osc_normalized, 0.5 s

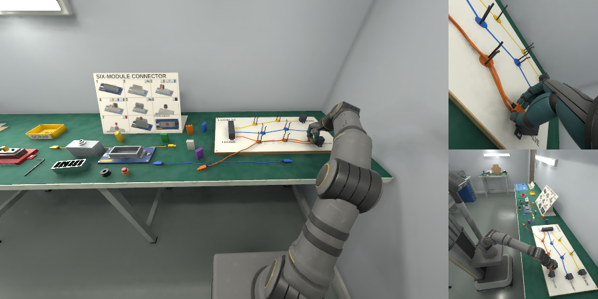R 565 -273 45, -1 -15 -99, 100 0 -1, 18, tips 15 24 104, 18 55 105, 4 54 105. Base. Camera 24 155 475, 75 -2 -66, -3 -100 0

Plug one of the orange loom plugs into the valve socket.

[0.002, 0.057, 0.001, -0.011, -0.013, -0.350, 0.41, -0.015, -0.005, 0.000, 0.000, 0.000, 0.000, -0.006, 0.007, 0.000, 0.000, 0.000, 0.000]
